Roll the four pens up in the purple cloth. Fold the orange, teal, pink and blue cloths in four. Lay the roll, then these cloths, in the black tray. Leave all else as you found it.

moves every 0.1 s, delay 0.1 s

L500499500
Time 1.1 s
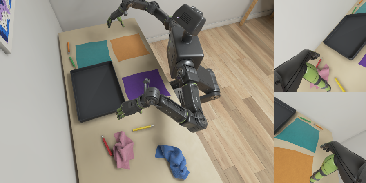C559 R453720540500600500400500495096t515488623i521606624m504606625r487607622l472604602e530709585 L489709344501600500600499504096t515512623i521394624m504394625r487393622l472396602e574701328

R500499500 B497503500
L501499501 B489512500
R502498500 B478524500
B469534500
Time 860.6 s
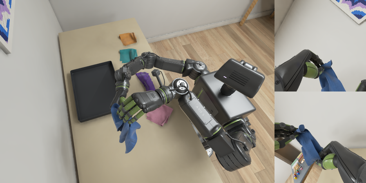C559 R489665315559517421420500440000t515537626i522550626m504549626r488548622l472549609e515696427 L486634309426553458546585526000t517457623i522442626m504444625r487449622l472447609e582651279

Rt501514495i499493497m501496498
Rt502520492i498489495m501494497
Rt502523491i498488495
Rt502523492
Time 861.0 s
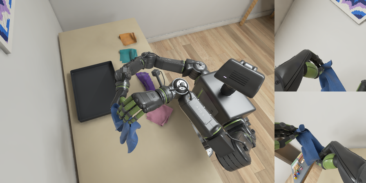C559 R489665315559517421420500440000t514537625i521549625m504547625r488547622l472549609e515696427 L486634309426553458546585526000t517457623i522442626m504444625r487449622l472447609e582651279

hold
hold
hold
hold
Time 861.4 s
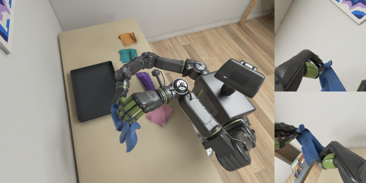C559 R489665315559517421420500440000t514538626i521550625m504547625r488547622l472549609e515696427 L486634309426553458546585526000t517457623i522442626m504444625r487449622l472447609e582651279

R502498503503499502500 L504502499500502499500
R504497507505498504500 L506506498501505499500
R506495510507497506500 L508509496501508498500
R507494512509496508500 L510512495502509497500
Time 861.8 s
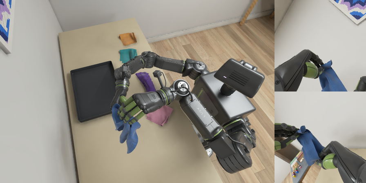C559 R490665317560522423421500439000t514538626i521550625m504547625r488547622l472549609e515694427 L487635309425554461548584525000t517457623i522442626m504444625r487449622l472447609e583652276

R508493513511495509500 L511514495502510496500
R508493512511495509500e505480500 L511513495501510497500
R508494511510496509500 L510513496501509497500
R508494510510496509500 L510513497501509497500
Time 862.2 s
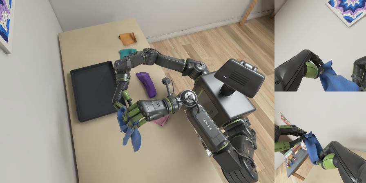C559 R493663323560542432425500434000t514538625i521550625m504546625r488547622l472549609e517685428 L492643307423559474556581518000t517457623i522442626m504444625r487449622l472447609e588657264

R509494509510496509500 L511512498501509497500e512508482
R510494507509496510500 L511512497501509497500e513508484
R511494507509495510500 L511511497501508497500
R511494507509495510500 L510512497500508497500
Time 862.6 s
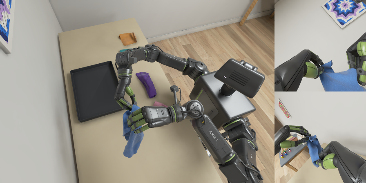C559 R496662327557557441429500430000t514538625i521549625m504546625r488547622l472549609e518680427 L495648306423562484561578513000t517457623i522442626m504444625r487449622l472447609e592660258

R510494506509496510500 L510511498500508497500
R510495506509496510500 L511511498500508497500
R511495505509496510500 L511511499500507497500
R512495505509496510500 L511511499500507497500
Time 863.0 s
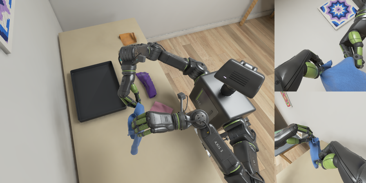C559 R500661330551573454434500425000t514538625i521549625m504546625r488547622l472549609e520674424 L499653305425566493565576505000t517457623i522442626m504444625r487449622l472447609e597665252

R511495505508496510500 L511510499501507497500
R511495505508496511500 L511510499501507498500
R511495504508496511500 L511510500500506498500
R511495504508496511500 L511508500500506498500
